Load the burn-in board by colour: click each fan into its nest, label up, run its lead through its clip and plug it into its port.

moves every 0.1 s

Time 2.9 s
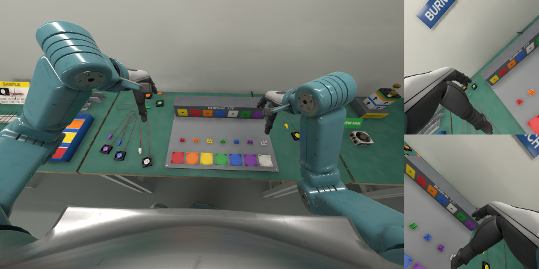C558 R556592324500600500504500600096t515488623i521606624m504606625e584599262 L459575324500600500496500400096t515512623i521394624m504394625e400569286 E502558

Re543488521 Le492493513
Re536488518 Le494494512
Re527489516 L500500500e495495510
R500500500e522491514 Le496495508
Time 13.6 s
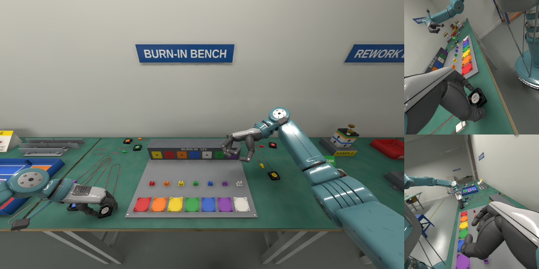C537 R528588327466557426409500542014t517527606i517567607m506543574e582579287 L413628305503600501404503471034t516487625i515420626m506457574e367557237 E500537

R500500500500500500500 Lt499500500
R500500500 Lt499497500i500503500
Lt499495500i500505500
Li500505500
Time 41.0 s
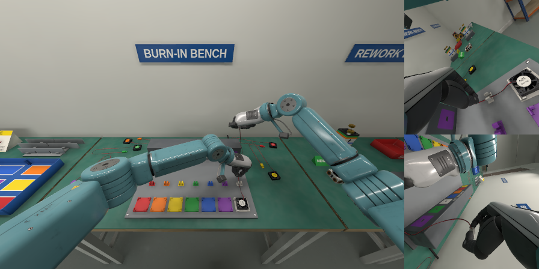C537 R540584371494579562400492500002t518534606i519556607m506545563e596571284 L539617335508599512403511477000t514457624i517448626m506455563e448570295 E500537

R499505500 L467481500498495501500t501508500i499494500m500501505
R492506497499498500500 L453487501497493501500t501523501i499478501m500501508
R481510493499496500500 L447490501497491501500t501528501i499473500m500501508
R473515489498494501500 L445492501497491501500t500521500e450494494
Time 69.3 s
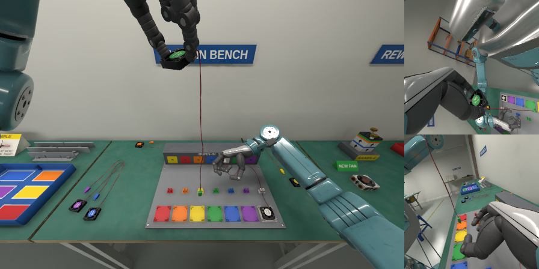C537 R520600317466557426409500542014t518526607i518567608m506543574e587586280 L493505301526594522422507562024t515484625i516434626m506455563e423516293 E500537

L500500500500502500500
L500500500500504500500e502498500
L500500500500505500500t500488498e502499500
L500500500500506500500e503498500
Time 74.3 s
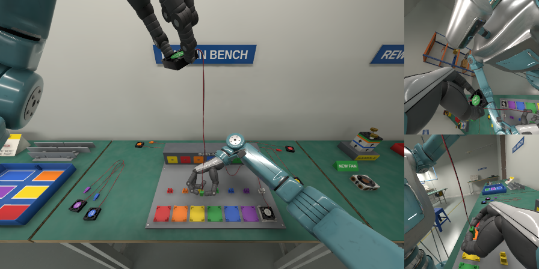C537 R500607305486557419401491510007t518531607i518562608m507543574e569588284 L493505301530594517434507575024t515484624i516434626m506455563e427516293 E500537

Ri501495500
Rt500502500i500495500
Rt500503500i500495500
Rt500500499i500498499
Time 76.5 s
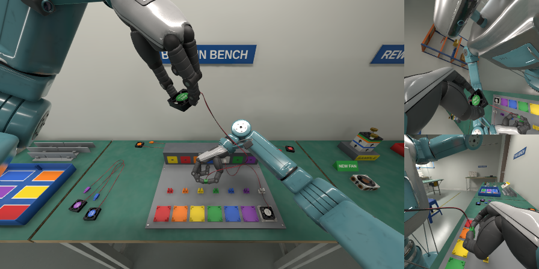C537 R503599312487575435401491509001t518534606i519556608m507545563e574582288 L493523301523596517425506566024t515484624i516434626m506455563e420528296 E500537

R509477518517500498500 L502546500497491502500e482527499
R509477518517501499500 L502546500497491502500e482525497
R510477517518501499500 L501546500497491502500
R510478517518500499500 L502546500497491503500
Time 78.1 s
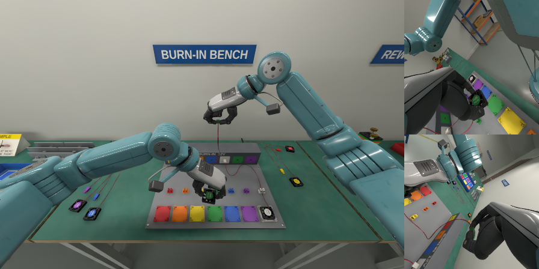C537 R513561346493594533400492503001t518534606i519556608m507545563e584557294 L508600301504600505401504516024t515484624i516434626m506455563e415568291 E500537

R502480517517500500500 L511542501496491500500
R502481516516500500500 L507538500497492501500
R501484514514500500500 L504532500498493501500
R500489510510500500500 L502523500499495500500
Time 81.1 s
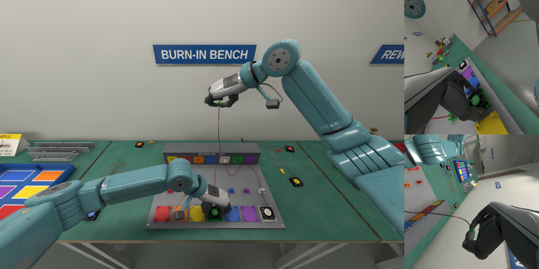C537 R514551356494581558400492500002t518534607i519556608m507545563e585555294 L513625301503600500400503497032t515486625i515422626m506456572e418582286 E500537

L497492501500502500500m500501503
L496491501500503500500
L497491501500502500500m500500501
hold
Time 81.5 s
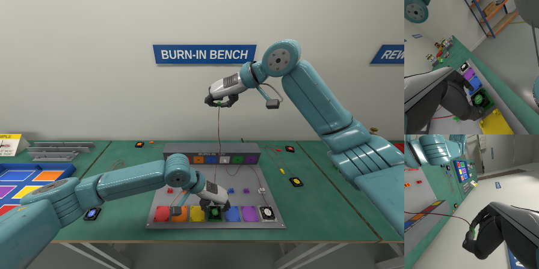C537 R514551356494581558400492500002t518534607i519556608m507545563e585555294 L512621302503600500400503500030t515484625i515422626m506457574e417580287 E500537

L500498500500501500500
hold
Lt500494500i500507500
Lt500489500i500512500
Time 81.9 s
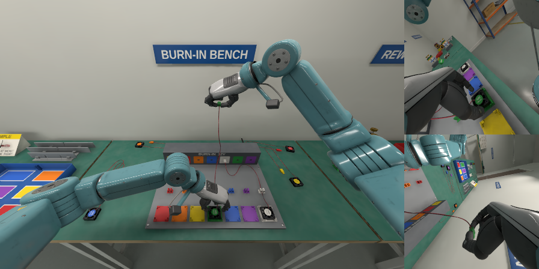C537 R514551356494581558400492500002t518534607i519556608m507545563e585555294 L512621302503600500400503501025t515481625i515426626m506457574e417579287 E500537

Lt500488500i500514500
Lt500489500i500508500
Lt500496500i500505499
Lt500500499
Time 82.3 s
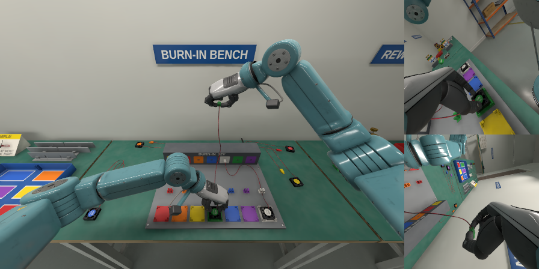C537 R514551356494581558400492500002t518534607i519556608m507545563e585555294 L512621302503600500400503501008t515470625i516438626m506457574e417579287 E500537

L500502500t500498500e498498501
L500506500t500498500
L499509500
L500511500
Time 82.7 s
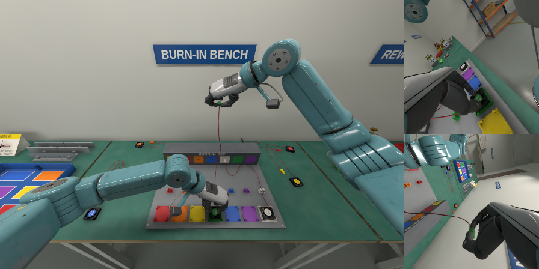C537 R514551356494581558400492500002t518534607i519556608m507545563e585555295 L512622302504600500400504501007t515470624i516438625m506457574e417579287 E500537

L499515500i500499500
L499518499
L499519499
Lt499495499i500504499m500500499
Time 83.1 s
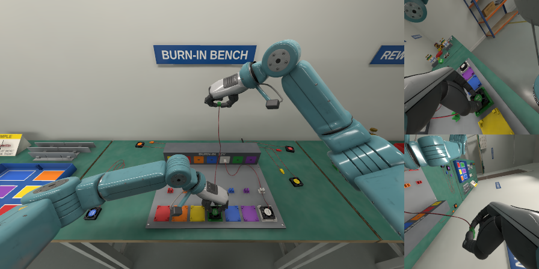C537 R514551356494581558400492500002t518534607i519556608m507545563e585555295 L512623303503600501400503501008t516470624i516438625m506457574e418579288 E500537

L499519499t500491498i501507498m500500497
Lt500489497i501509497
Li501507498m500500497
Lm500500497
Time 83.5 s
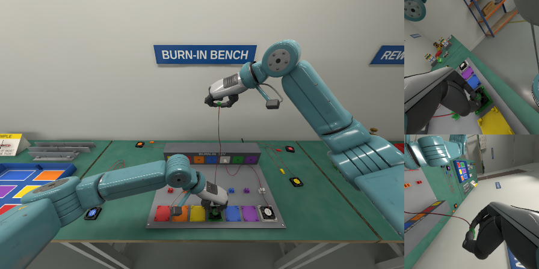C537 R514551356494581558400492500002t518534607i519556608m507545563e586555295 L512623303502600500400502501001t516467623i517447622m506456571e418579288 E500537

Lm500500497
L502513499t500493499i500499501
L502505499t499497500i499494502m500500502
L501491499t499503501i498489502m500500505
L500475500500499498500t499505501i498489502m500500505
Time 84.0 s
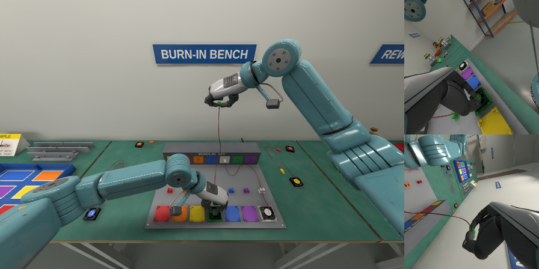C537 R514551356494581558400492500002t518534607i519556608m507545563e585554294 L511622302502600499400502501003t515467623i516442624m507457571e417579287 E500537

L493467505501496498500t500498501i500500501
L481474512500492499500t500496501i500502501
L471484521500488499500i500504500
L465492527500486500500t500495500i501505500
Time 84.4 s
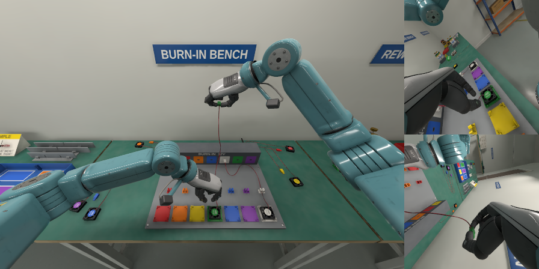C537 R514551356494581558400492500002t518534607i519556608m507545563e585554294 L505611307504600500401504490003t515466625i516440625m507456574e410574287 E500537

L463496532500486500500t500495500i501505500
L463497538500488500500t500495500i501505500
L468498537500491500500t500495500i500505500
L476498530500494500500t500495500i500505500e491491498
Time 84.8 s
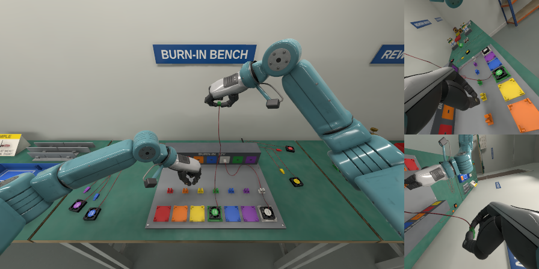C537 R514551356494581558400492500002t518534607i519556608m507545563e585554294 L490609322504600501404504473000t515460625i516446626m507456574e402571283 E500537

L485499519t500496499i500504499
L494500508500499501500t501491497i502509497m500500498
L499500502t500492498i501507498m500500497
Lt500497499i500501500m500500497
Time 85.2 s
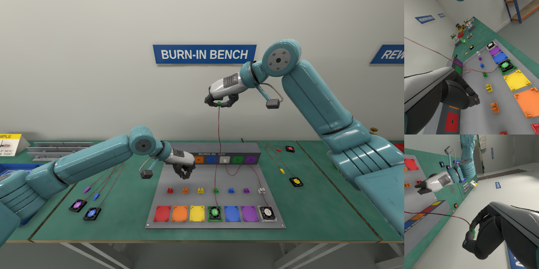C537 R514551356494581558400492500002t518534607i519556608m507545563e585554294 L486609327503600501405503470000t515460625i517450625m507456572e400569283 E500537

Lt500497499i500499500m500500499
Lt501494498i501503499
Li501504499
Lt500496499i500501500
Lm500500501
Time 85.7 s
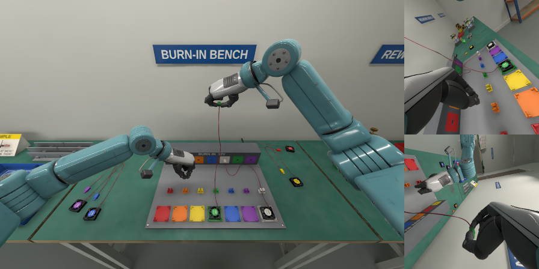C537 R514551356494581558400492500002t518534607i519556608m507545563e585554294 L486609327503600501405503470000t515460625i517448626m507456571e400569283 E500537

Lt500494498i500504499
Lm500500499
Lm500500498
L501501499
L508502497501500499500m500500498
L518503493503501499500i501504498
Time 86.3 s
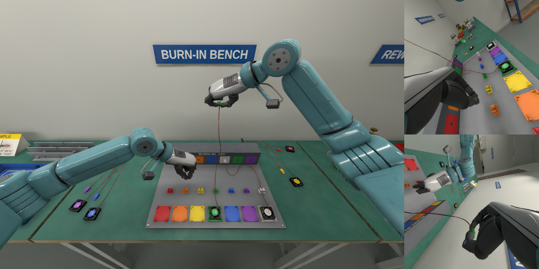C537 R514551356494581558400492500002t518534607i519556608m507545563e585554294 L488609326504600502405504470000t515459625i516448626m507456569e401570283 E500537

R500500500501500500500t499507497 L530506488504503499500
L539507485505504498500t500496498i501504499
R500501500501501500500 L542508484506504498500t501496498i501504499
R500501500501500500500 L540508485506503498500
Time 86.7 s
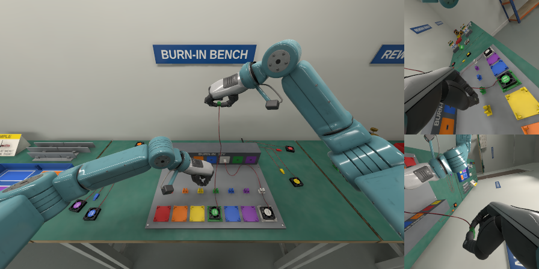C537 R514551356494580559400492501002t517534606i519556608m507545563e585555294 L504613320506599509403508476000t515459624i517449626m507456569e409574286 E500537

R500500499501500500500 L533509492504503498500
R500500500501500500500 L524510501502502499500t500497499i500500499
R500500500502500500500 L513511509t500497499i500499500m500500501
R500501500 L505510513m500500502
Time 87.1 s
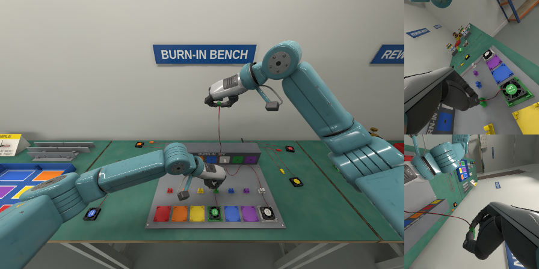C537 R514551356494579561400492501002t517534606i519556608m507545563e586555294 L513617321507599512403510478000t514461624i518450625m507456569e418577288 E500537

R500502500 L502509514m500500503
R499504501 L502508513
R500508502 L503507511t501491498i501504498m500500501
R500511502 L503508509501500500500t501487497i501508497m500500497
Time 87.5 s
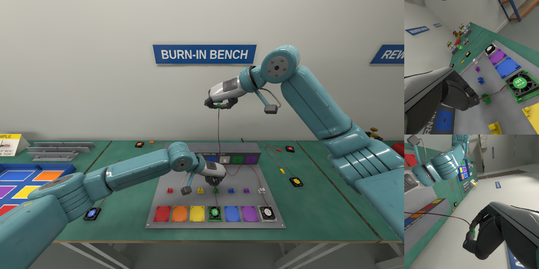C537 R514553356494579561400492501002t517534606i519556608m507545563e586557294 L514620326508599512403510478000t514461625i518451625m507456571e421578289 E500537

R500514503 L502510506t501486496i501509496
R500516504 L501511503t502485496m500500497
R500521506 L500510501m500500497
R500528507 L500509501m500500497
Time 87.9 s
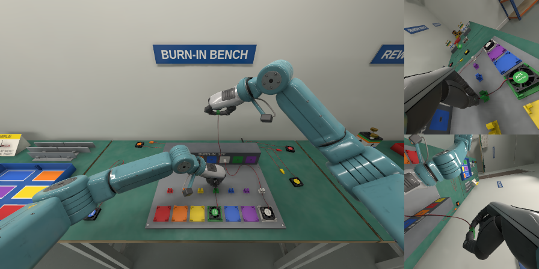C537 R514561358494579561400492500002t517534606i519556608m507545563e587561293 L514624328508599513403510478000t513460625i518452625m507456567e422580288 E500537

R500538508 L500506500t503484495i501509496m500500497
R501545508 L500502500m500500497
R504547506500499500500 L500493500i502510496m500499498
R509544503500498500500 L499484500t504484496
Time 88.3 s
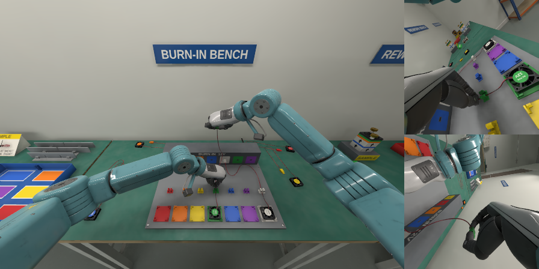C537 R515580361493579561400492500002t517534606i519556608m507545563e588570289 L515623328508599513403510478000t512459625i519452625m507456564e422580288 E500537

R519537495500496501500 L494476500499498500500t503494499i499500500m500500502e492487504
R528530488499494501500 L486473500499496500500t503514500i497483502m500500506e486484503
R534525484498492501500 L471476500498493500500t502526499i496470501m500500506
R535524483497491502500 L456482501496489501500t502526499i498472500m500500506
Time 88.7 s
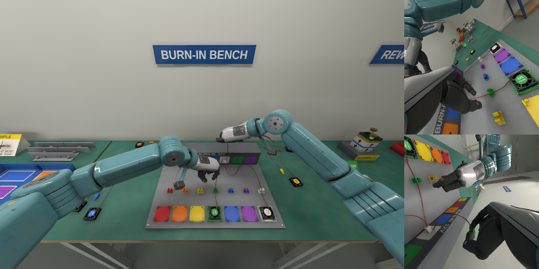C537 R527593356486580559401490490002t517534606i519556608m507545563e596577281 L505614328507599511405510470017t515476625i516431627m507456569e415575289 E500537

R535524483497492502500 L447486501495487501500t500517499m500501505
R535524484498492501500 L444487501495487501500t500507499i499494499m500501504
R530526487498493500500 L444488501495487501500
R522530491498495500500 L446488501495487501500
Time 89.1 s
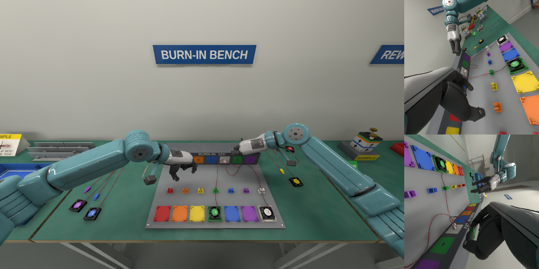C537 R540604350479581554403488480002t517534606i519556608m507545563e606581272 L482608328504600505413506452033t515486624i515420625m507457574e398571281 E500537

R511535496 L456491501496489501500
R504537501 L469493501497492500500
R500534504500500500500 L484497500
R500529505 L495499500
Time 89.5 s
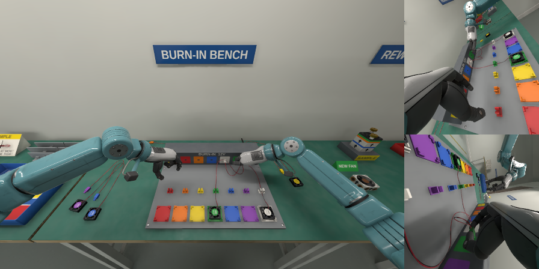C537 R542619350478581554403488479002t517534606i519556608m507545563e604586268 L470605328504600502418504444033t515487624i515420625m507457574e389568275 E500537

R500520505 L500500500500500501500
R500512504
R499505503
Rt501507497
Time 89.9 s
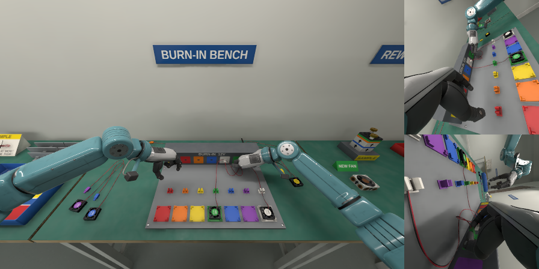C537 R542623352478581554403488479002t517534606i519556608m507545563e602588269 L470605328503600502418503443033t515487624i515420625m507457574e389567275 E500537

R500500500
hold
hold
hold
hold
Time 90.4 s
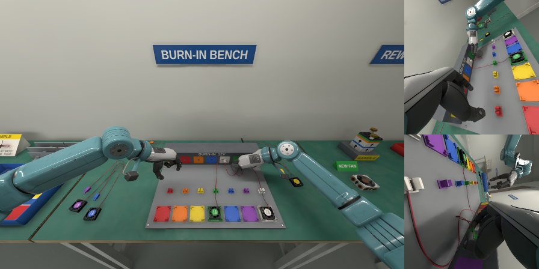C537 R542623352478581554403488479002t517534606i519556608m507545563e602588269 L470605328503600502418503443033t515487624i515420625m507457574e389567275 E500537

R500500500500501500500e503497501
R500500501500502500500
R500499501500504500500
R500499500500506500500
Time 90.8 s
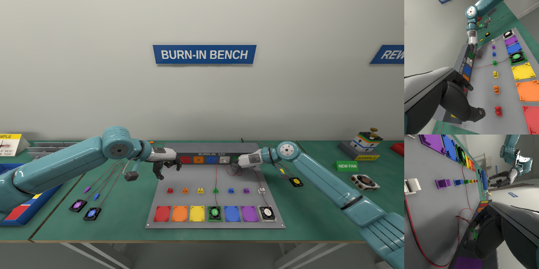C537 R542623352480582554402488483002t517534606i519556608m507545563e603587268 L470605328503600502418503443033t515487624i515420625m507457574e389567275 E500537

R500500500500506500500
R500500501500506500500
R500500501500505500500
R501500500500503500500
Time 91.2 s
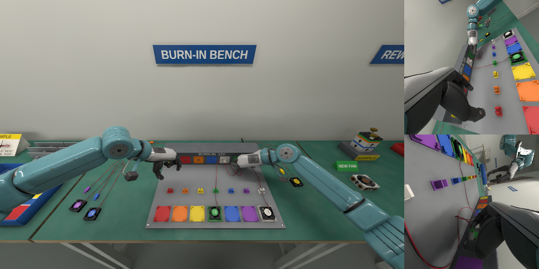C537 R542623352485582556401488491002t517534606i519556608m507545563e604588267 L470605328503600502418503443033t515487624i515420625m507457574e389567275 E500537

hold
R500500500500501500500
hold
hold
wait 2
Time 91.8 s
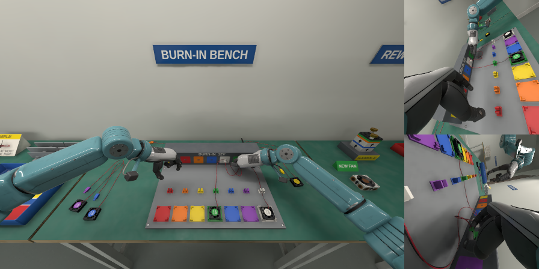C537 R543623352485582556401488492002t517534606i519556608m507545563e604588267 L470605328503600502418503443033t515487624i515420625m507457574e389567275 E500537

R498501502
R496501503
R496500504
R499499504
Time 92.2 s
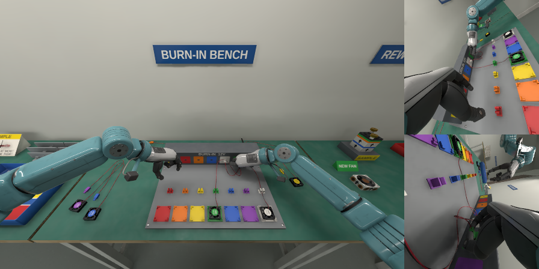C537 R541623354486582556401488492002t517534606i519556608m507545563e603588268 L470605328503600502418503443033t515487624i515420625m507457574e389567275 E500537

R500500504
R500500503
R500500502
R502500501
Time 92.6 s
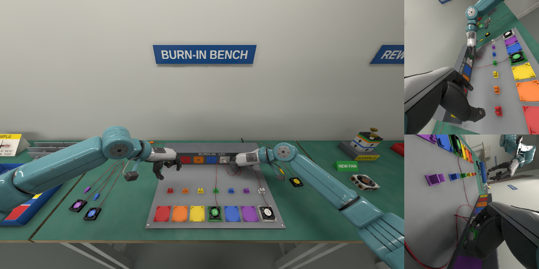C537 R542623355485582556401488492002t517534606i519556608m507545563e602588269 L470605328503600502418503443033t515487624i515420625m507457574e389567275 E500537

R502500501
R502500501
R502500502
R501500502500502500500
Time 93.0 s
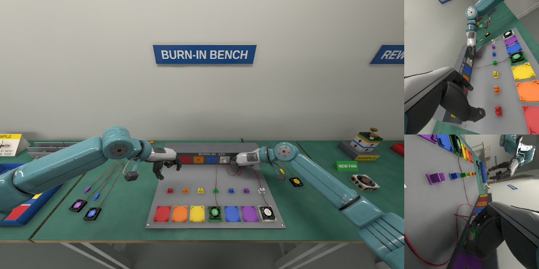C537 R542623355486582556401488492002t517534606i519556608m507545563e602588269 L470605328503600502418503443033t515487624i515420625m507457574e389567275 E500537

R500500502500503500500
R500500502500504500500
R499500503500505500500
R499500503501504500500
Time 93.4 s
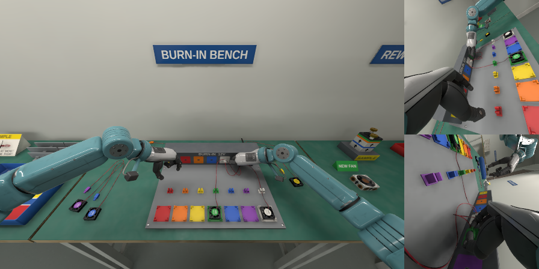C537 R542623356489582557401488498002t518534606i519556608m507545563e603588268 L470605328503600502418503443033t515487624i515420625m507457574e389567275 E500537

hold
R500499502500501500500
hold
hold
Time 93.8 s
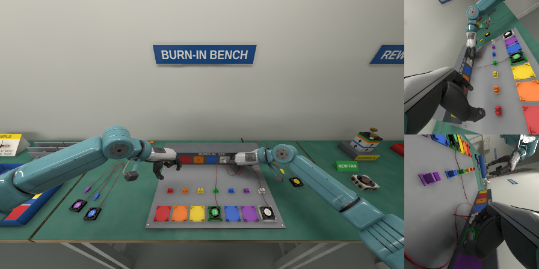C537 R542623356490582557401488499002t518534606i519556608m507545563e603588268 L470605328503600502418503443033t515487624i515420625m507457574e389567275 E500537

R502499502500499500500t501510496i503489492
R502499502500498500500t502517492i504483487m500500501
R502499503500497500500t502521489i505480484
R503499504500496501500m500501500
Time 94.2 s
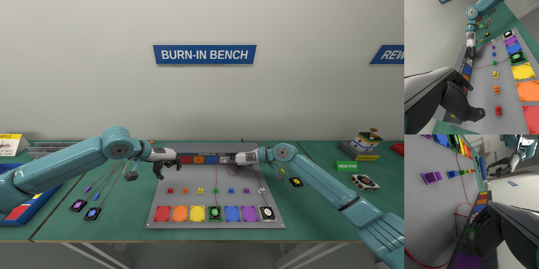C537 R542623356488582556401488496000t518536606i519556608m507545564e602588269 L470605328503600502418503443033t515487624i515420625m507457574e389567275 E500537

R503499505501496503500t502520489i505478483
R503499505501496503500m500500499
R503500505500496498500i505478482
R503499506500496494500
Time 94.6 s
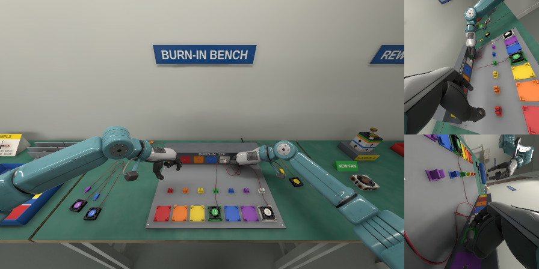C537 R542623356484582555401488489000t519536605i519556608m507545563e601588270 L470605328503600502418503443033t515487624i515420625m507457574e389567275 E500537

R503499507500496496500
R503499507500496501500
R503499507501497503500
R503499508501497502500t501518491
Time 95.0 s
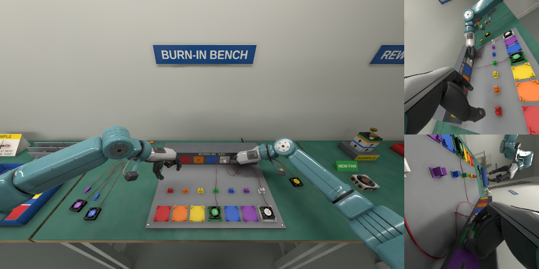C537 R542623357480582554402488483000t519536605i519556608m507545563e600587272 L470605328503600502418504443033t515487624i515420625m507457574e389567275 E500537

R503499508500497500500
R503498509500497500500
Rt501519488i505479484
hold
